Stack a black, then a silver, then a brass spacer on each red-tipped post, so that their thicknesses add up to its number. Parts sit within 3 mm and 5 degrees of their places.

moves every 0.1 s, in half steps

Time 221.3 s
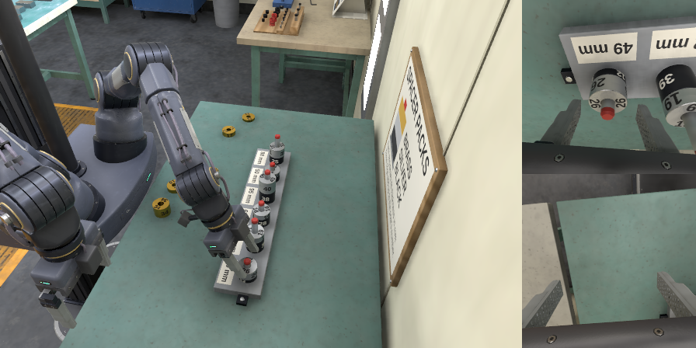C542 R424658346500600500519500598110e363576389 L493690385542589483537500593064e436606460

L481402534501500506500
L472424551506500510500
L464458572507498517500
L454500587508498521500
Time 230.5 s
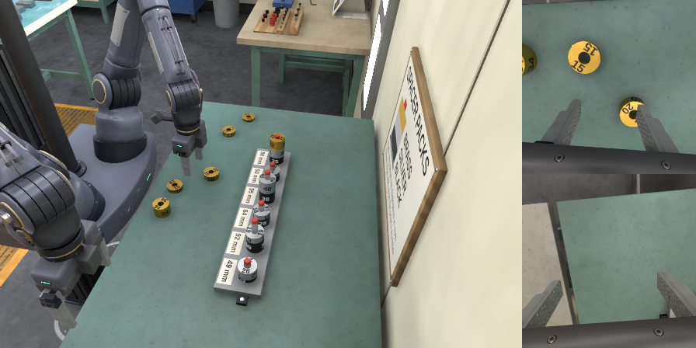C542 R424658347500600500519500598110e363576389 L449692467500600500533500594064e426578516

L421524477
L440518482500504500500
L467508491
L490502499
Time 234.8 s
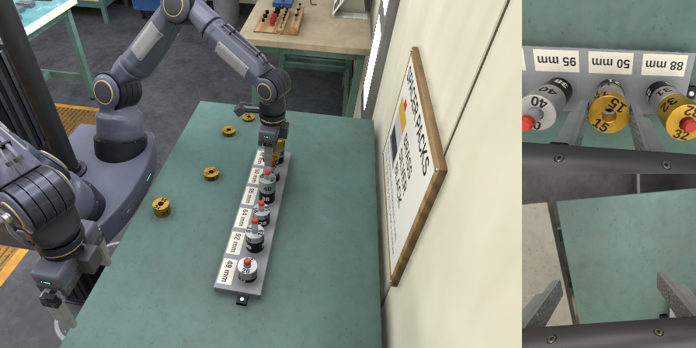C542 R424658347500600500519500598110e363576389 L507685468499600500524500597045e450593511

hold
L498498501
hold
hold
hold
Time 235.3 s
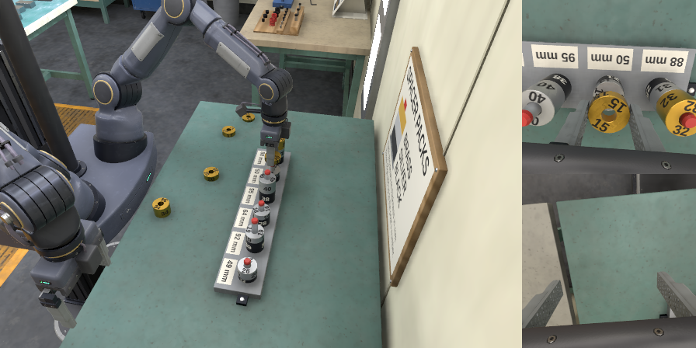C542 R424658347500600500519500598110e363576390 L508685468500600500524500597045e451594511

L498508501
L498516501
L499522503
L499520503
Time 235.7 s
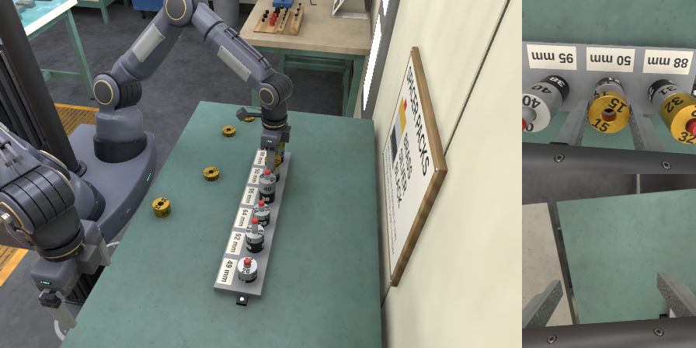C542 R424658347500600500519500598110e363576389 L509689468500600500524500597045e452595511

L498524501
L498526501
L498522501
L498512501500500500519
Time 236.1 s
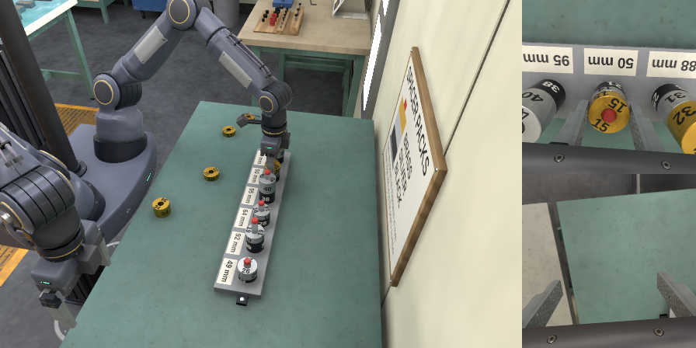C542 R424658347500600500519500598110e363576389 L508694468500600500524500597045e454597510

hold
hold
L499498503
hold
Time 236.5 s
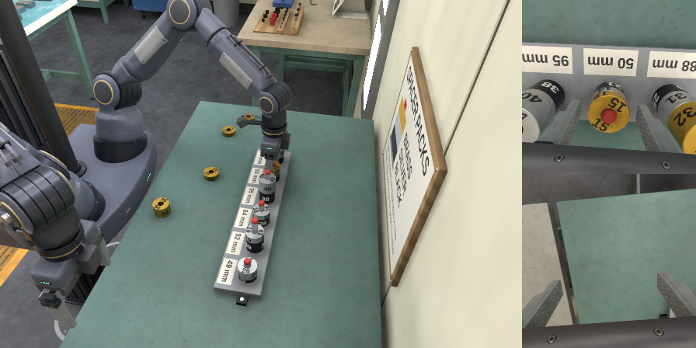C542 R424658347500600500519500598110e363576389 L509694468500600500524500597064e454597510

hold
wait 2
L498478501
L497456502
L494428506
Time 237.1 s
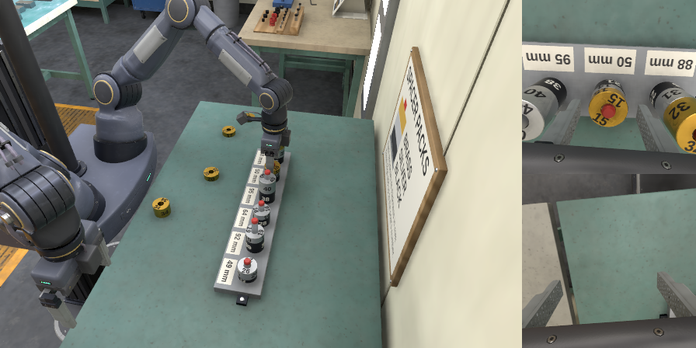C542 R424658347500600500519500598110e363576389 L509690468500600500524500597064e453595510

L490416515500498500500
L478426538
L466454560500496500500
L454490583500496500500
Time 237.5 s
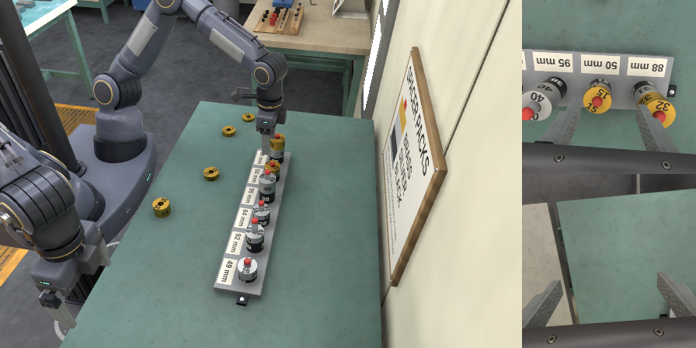C542 R424658347500600500519500598110e363576389 L504676475500600500523500597064e444588517

L449514590500494500500
L445530595501494502500
L443536596501492502500
L445538595500492500500
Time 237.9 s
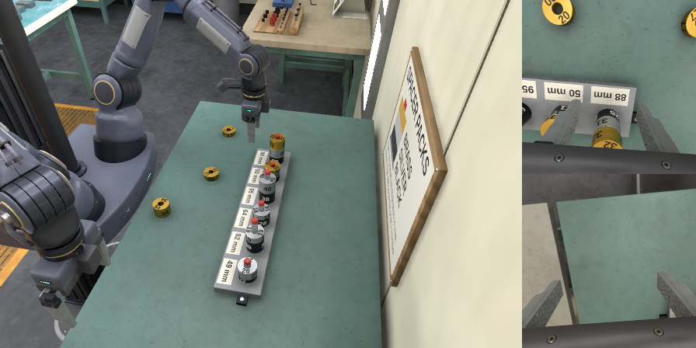C542 R424658347500600500519500598110e363576389 L494681494500600500518500598064e435583527

L445538595500492500500
L445538595500494500500
L445538595500494500500
L446538594500494500500
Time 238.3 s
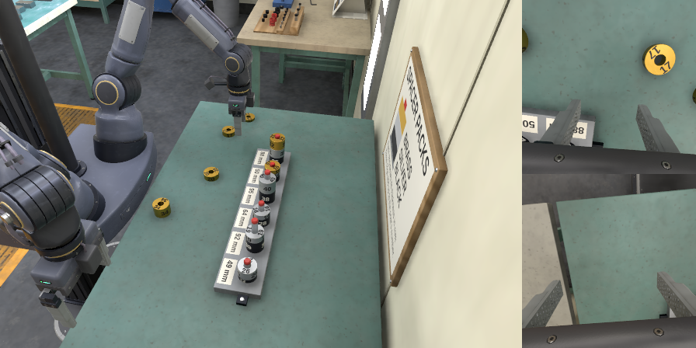C542 R424658347500600500519500598110e363576389 L484688511500600500514500599064e426581536

L449536590500494500500
L455530577500494500500
L466522557
L482512532
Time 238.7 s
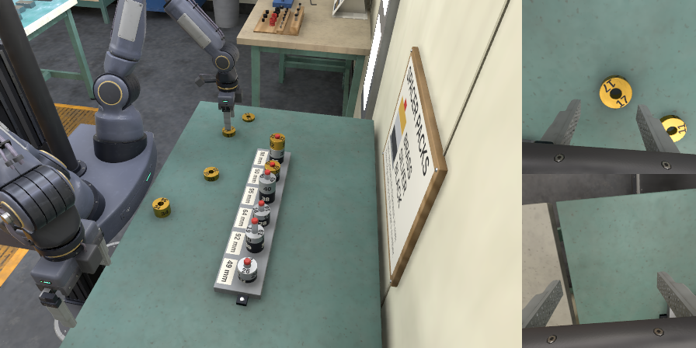C542 R424658347500600500519500598110e363576389 L474696529500600499510501600064e421580540

hold
L498498501
hold
L498504501
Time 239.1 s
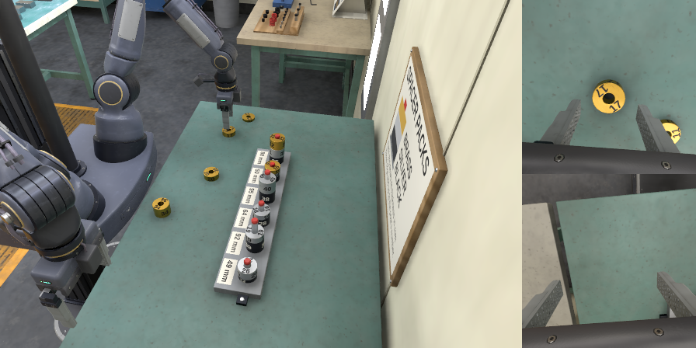C542 R424658347500600500519500598110e363576389 L473697531500600500510500600064e421580541

L498528501
L498552501500500500492
L498554501
L497540499
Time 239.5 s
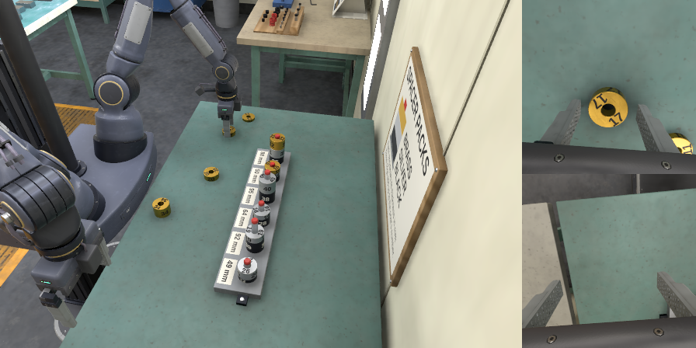C542 R424658347500600500519500598110e363576389 L473705531500600500510500600064e428583540

L497520499
hold
hold
L498498501500500500469
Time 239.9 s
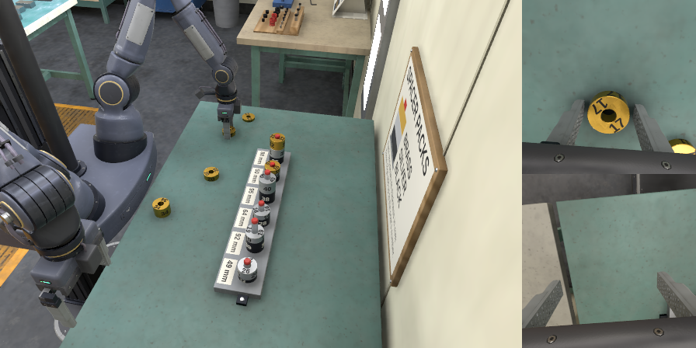C542 R424658347500600500519500598110e363576389 L473708531500600500510500600050e430584540

hold
hold
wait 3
L499480498
L502458492
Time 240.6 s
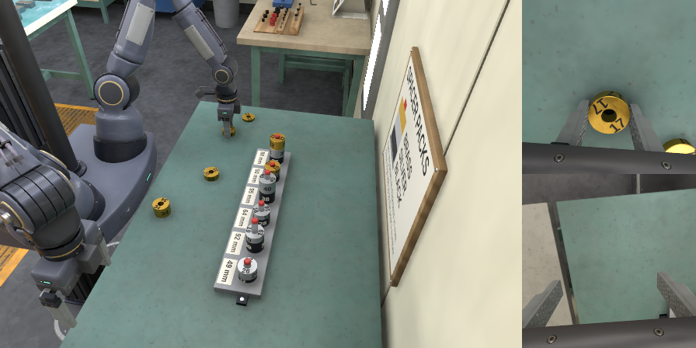C542 R424658347500600500519500598110e363576389 L473707531500600500510500600044e429584540

L510432473
L517418453500502500500
L524420430500504500500
L529434416500504500500
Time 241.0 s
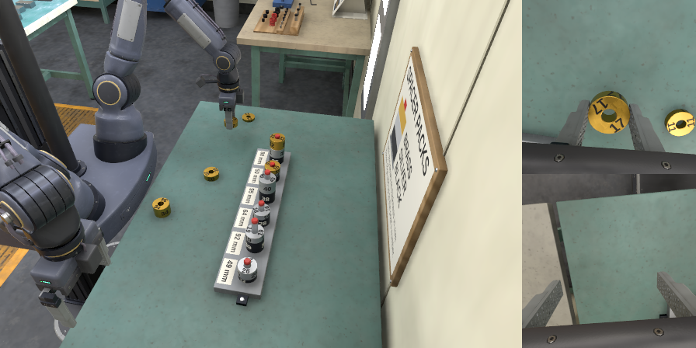C542 R424658347500600500519500598110e363576389 L477692522500600500511500599044e422580538

L534448408500506500500
L536458404500506500500
L536464400500508500500
L535468398500508500500
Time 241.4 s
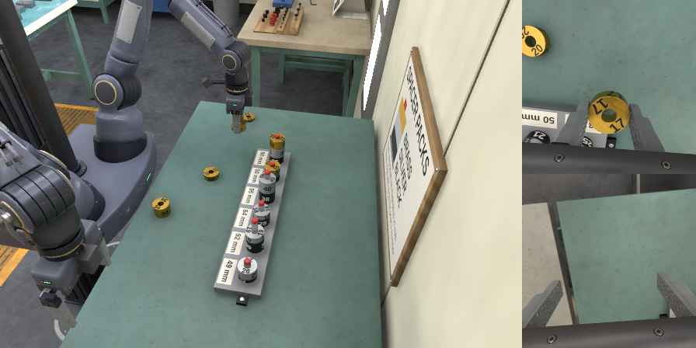C542 R424658347500600500519500598110e363576389 L484683502500600501516499599044e427580532

L535470398499508498500
L537472397497508499500
L536472400498508501500
L536472400500506500500
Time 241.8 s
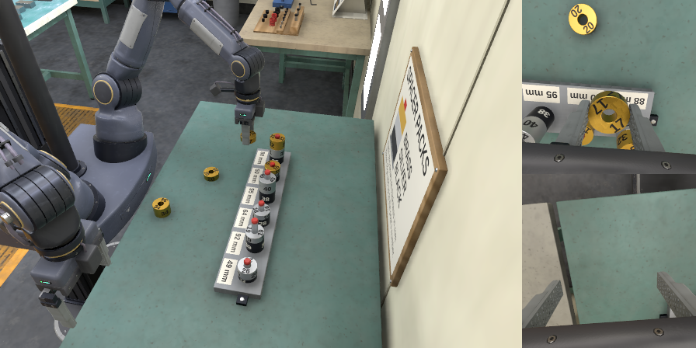C542 R424658347500600500519500598110e363576389 L492677480499600500521500598044e436583522

L538472399499506498500
L538476399499506498500
L536480400499508498500
L534486404
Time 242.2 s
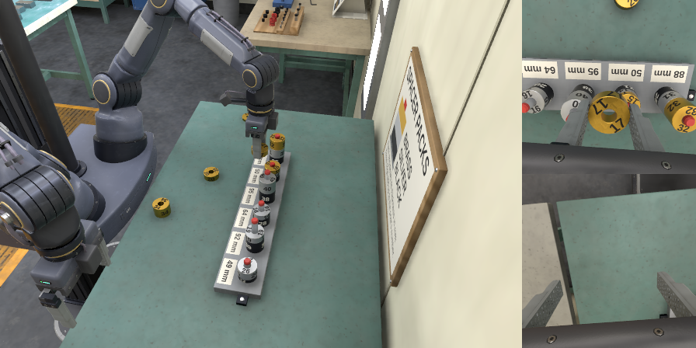C542 R424658347500600500519500598110e363576389 L500672459500600500526500597044e445589509

L526498426499504498500
L516510456
L508510482
hold
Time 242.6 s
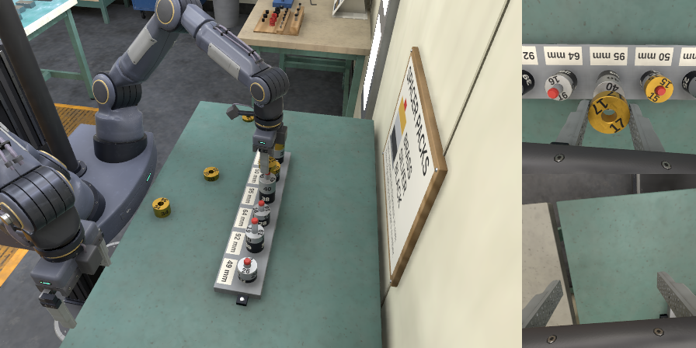C542 R424658347500600500519500598110e363576390 L504674448500600500527500596044e449594500

hold
hold
hold
L498506501
L498516501
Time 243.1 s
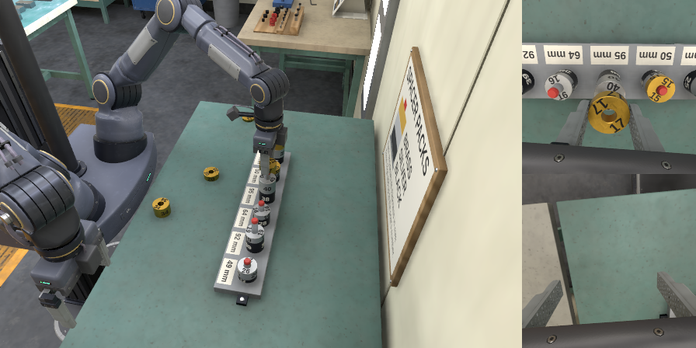C542 R424658347500600500519500598110e363576389 L504674447500600500527500596044e449594500

L498520504
L498520504
L499524503
L498528501
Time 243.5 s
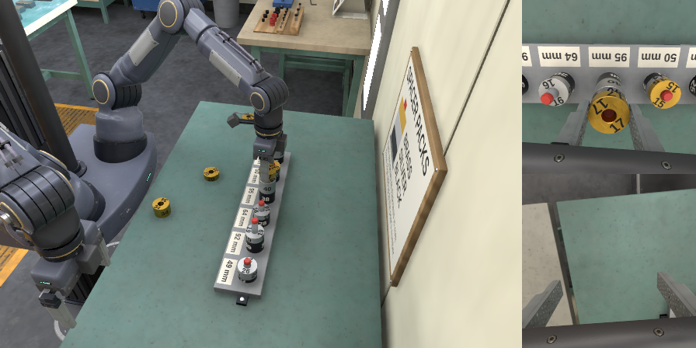C542 R424658347500600500519500598110e363576389 L504680448500600500527500596044e451595499

L499522503
L499516503500502500520
hold
L498500501500500500500
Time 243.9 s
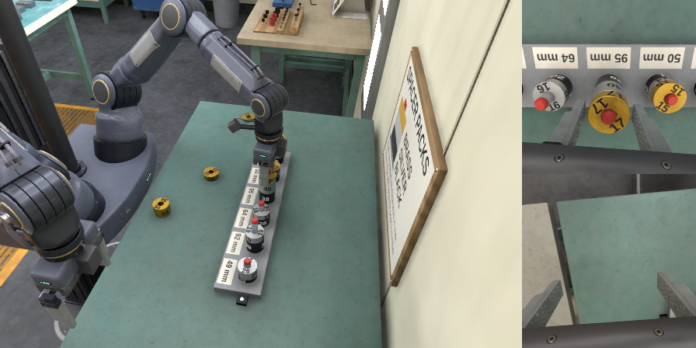C542 R424658347500600500519500598110e363576389 L504683448500600500528500596054e452596499

hold
hold
hold
L499480503
L496462505
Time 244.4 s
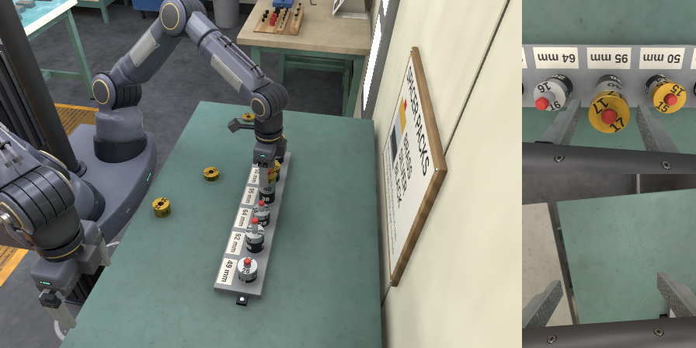C542 R424658347500600500519500598110e363576389 L504682448500600500528500596064e451596499

L484456512
L465464523e477474532
L442484539
L425506554
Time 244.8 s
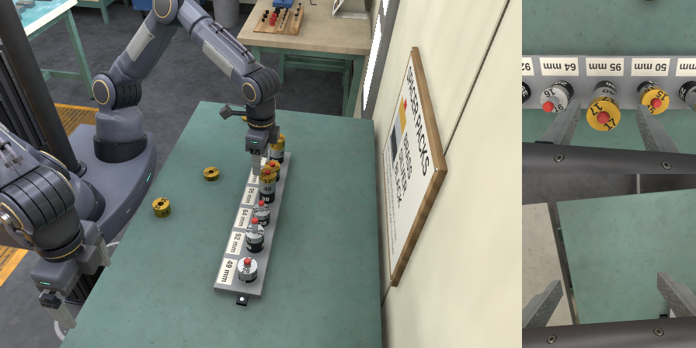C542 R424658347500600500519500598110e363576390 L498675452500600500528500596064e446590505

L416526559
L414538560
L415548557
L419552555
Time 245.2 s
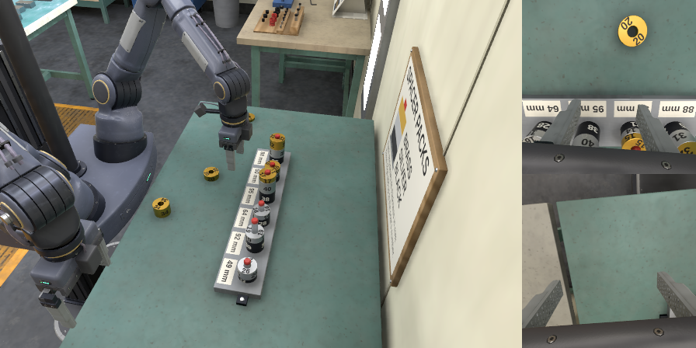C542 R424658347500600500519500598110e363576389 L481683463500600500528500596064e437583514

L420556554
L427554550500498500500
L439546543
L454534532
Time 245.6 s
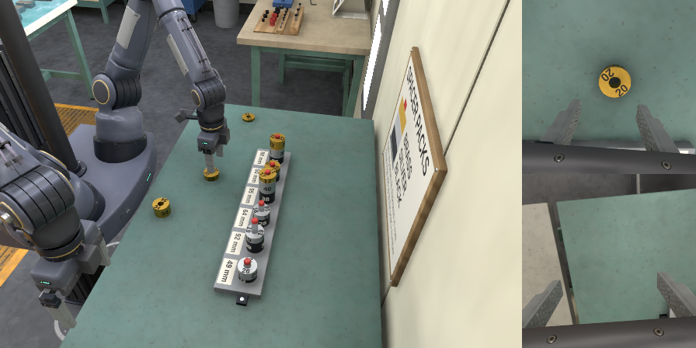C542 R424658347500600500519500598110e363576389 L466694473501600500527500596064e432581519

L473518518
L490506506
hold
hold
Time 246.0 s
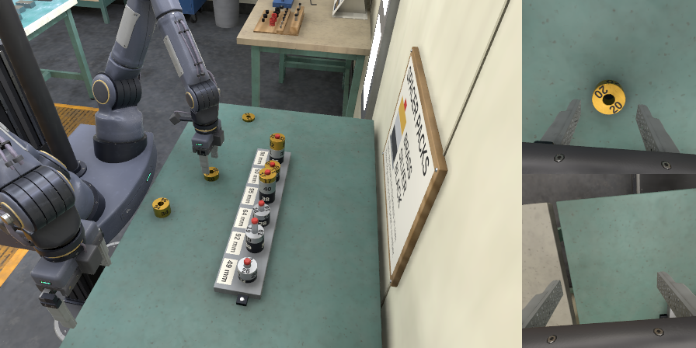C542 R424658347500600500519500598110e363576389 L463697476500600500527500596064e432581519

L498528501
L498554501500500500492
L498558501
L498540501
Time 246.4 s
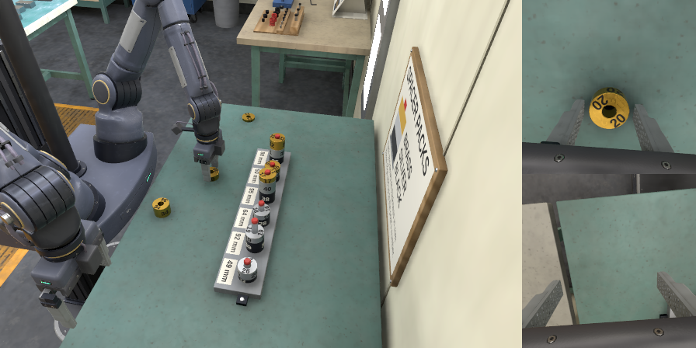C542 R424658347500600500519500598110e363576389 L463706475500600500527500596056e437584515

L498520501
L499506503
hold
L498498501500500500469
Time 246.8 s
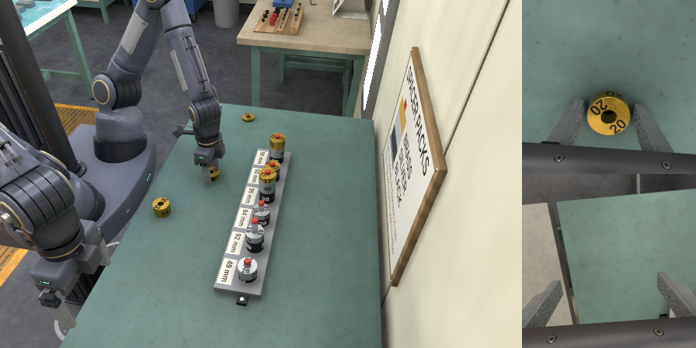C542 R424658347500600500519500598110e363576389 L463708476500600500527500596049e439585513

L498498501
hold
hold
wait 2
L500478500
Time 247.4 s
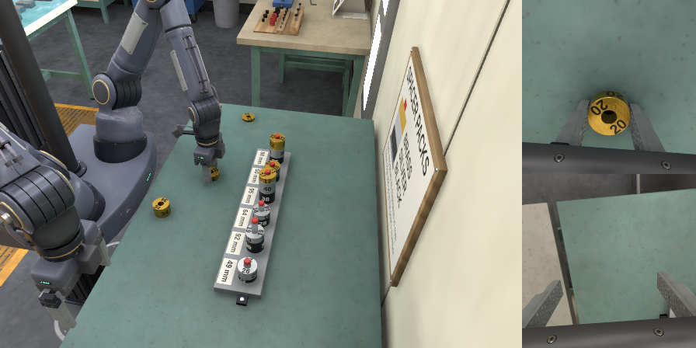C542 R424658347500600500519500598110e363576389 L463708476500600500527500596044e439585513

L502454496
L510424485
L520408474
L534406455498502501500
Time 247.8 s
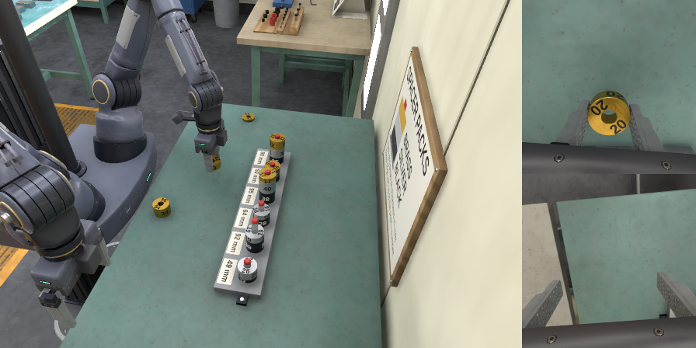C542 R424658347500600500519500598110e363576389 L466692472500600500527500596044e432581518

L546420440
L557434427500502500500
L560448421
L561462415500502500500
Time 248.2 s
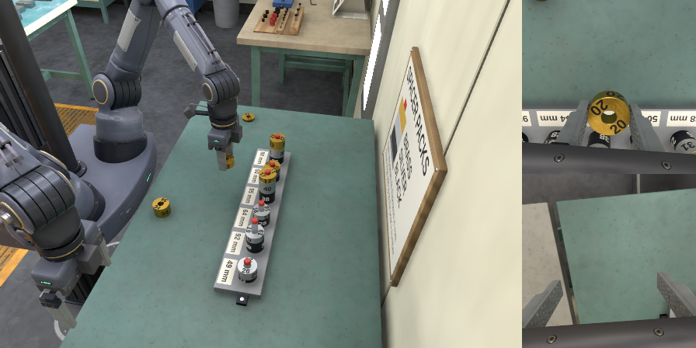C542 R424658347500600500519500598110e363576389 L478679456499600500528500596044e435582512

L565470413499504498500
L570476410499504498500
L569482413
L566496415499502498500
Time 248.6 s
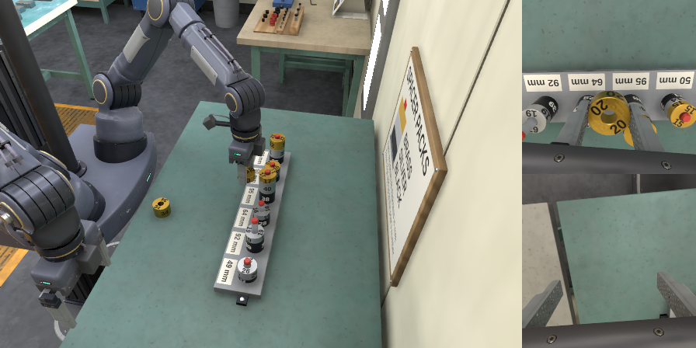C542 R424658347500600500519500598110e363576390 L490676440499600500530500595044e445591498

L558508422499502498500
L544524444
L524532470
L510524489
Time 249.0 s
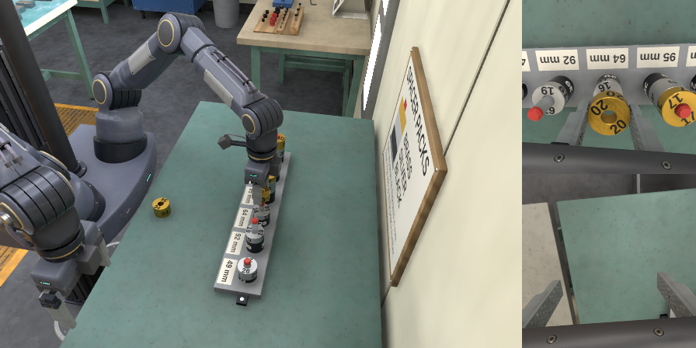C542 R424658346500600500519500598110e363576390 L500681427499600500531500595044e452602486

hold
hold
L499496503
L499498503
L499506503
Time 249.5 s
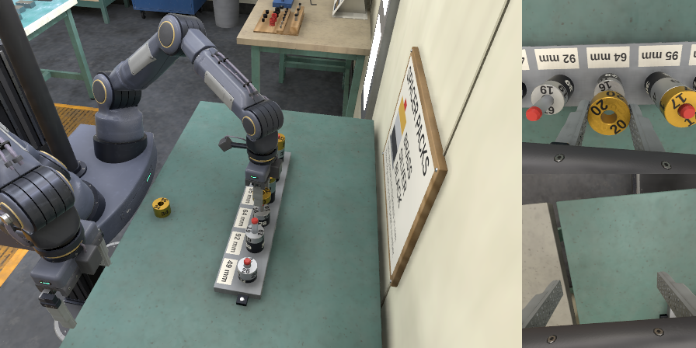C542 R424658347500600500519500598110e363576390 L500682427500600500531500595044e452602485

L499516503
L499520503
L498520504
L498526504
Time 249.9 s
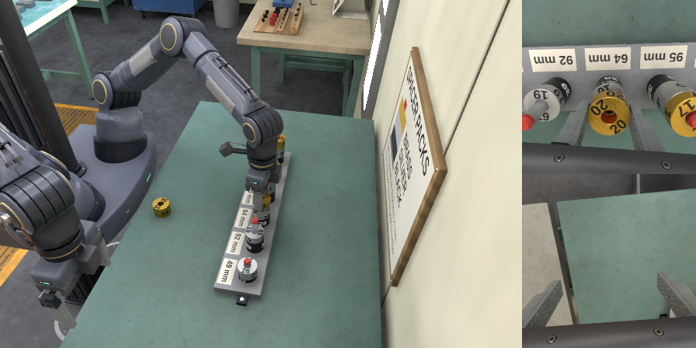C542 R424658347500600500519500598110e363576390 L500686427500600500531500595044e453603485

L499532503
L499528503
L499518503500502500520
L499506503
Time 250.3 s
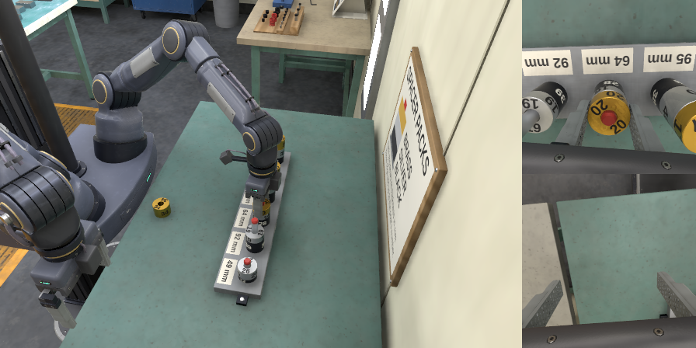C542 R424658347500600500519500598110e363576390 L500692427500600500532500595047e454605484

hold
hold
hold
hold
L498482501
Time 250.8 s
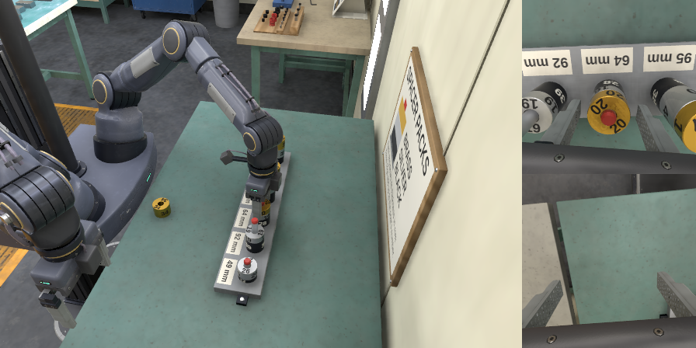C542 R424658347500600500519500598110e363576390 L500692427500600500532500595064e454605484

L497462502
L489442504
L478438506
L451450511499500498500e474458527
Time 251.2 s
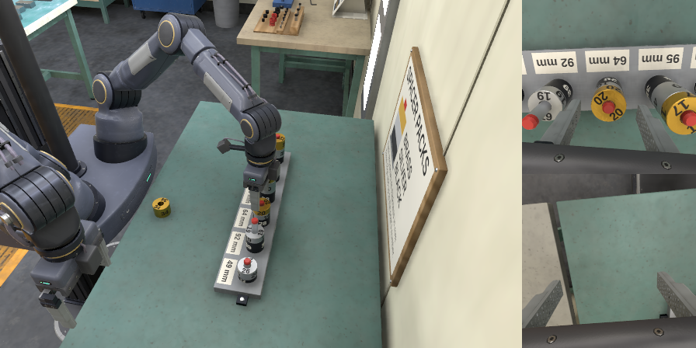C542 R424658347500600500519500598110e363576390 L498682427500600500532500595064e451601486

L425474514499502498500
L407498520499504498500
L400516519499504498500
L398524520499504498500
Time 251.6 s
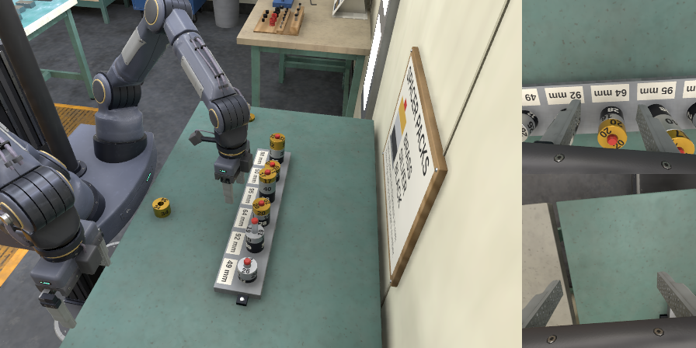C542 R424658347500600500519500598110e363576389 L481681430502600499534500594064e443591493

L401528521499504498500
L400528519499506498500
L398530520499506498500
L401530521499506498500
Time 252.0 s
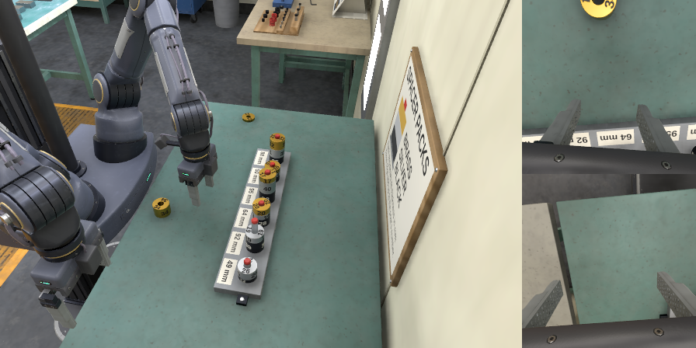C542 R424658347500600500519500598110e363576389 L460687434503600499537500593064e435584496

L401530521
L398530520500504500500
L404528519499504498500
L420526517
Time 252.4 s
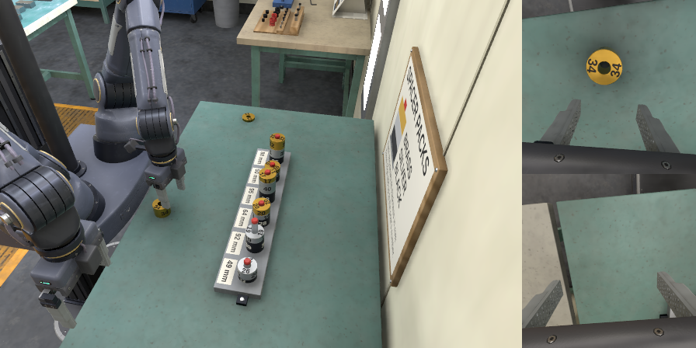C542 R424658347500600500519500598110e363576389 L440693438505600498540500592064e427581495

L440520512500502500500
L467510508
hold
hold
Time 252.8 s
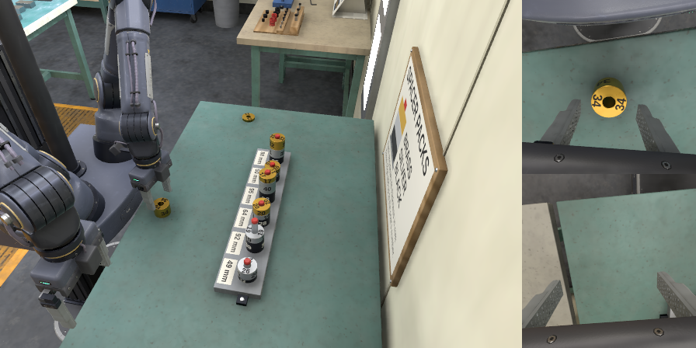C542 R424658346500600500519500598110e363576389 L432696439505600498541500591064e424580493

hold
L498524501
L498548501500500500492
L497552502
